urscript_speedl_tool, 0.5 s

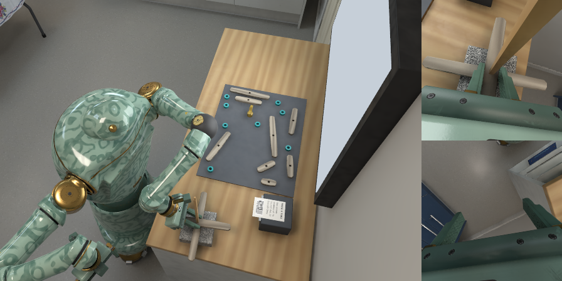R -360 1118 242, 0 100 0, 57 0 82, 110. L -62 1157 414, 66 74 -10, -16 1 -99, 27. Base. Camera 1239, -1 84 55, 100 1 0

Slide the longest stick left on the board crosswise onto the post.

speedl(in_tool([0.000, 0.000, 0.000, 0.00, 0.00, 0.00]), a=5) # right
rq_move(0) # right
speedl(in_tool([-0.001, -0.001, 0.001, 0.00, 0.00, 0.00]), a=5) # left
rq_move(163) # left
set_base([0.000, 0.000, 0.000])
